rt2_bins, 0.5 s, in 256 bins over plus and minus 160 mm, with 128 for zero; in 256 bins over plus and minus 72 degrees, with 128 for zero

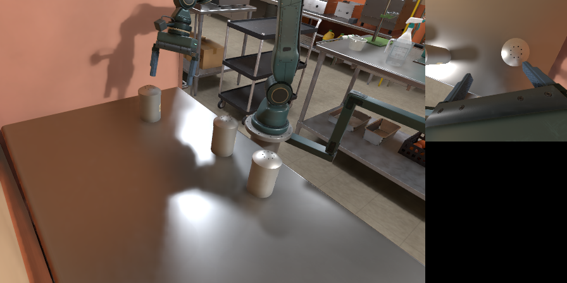R 280 -238 139, 34 9 -94, 27 -96 0, 110. Camera 892 314 496, -69 -43 -58, -58 81 10

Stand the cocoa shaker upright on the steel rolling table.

0 135 117 128 128 128 127 0
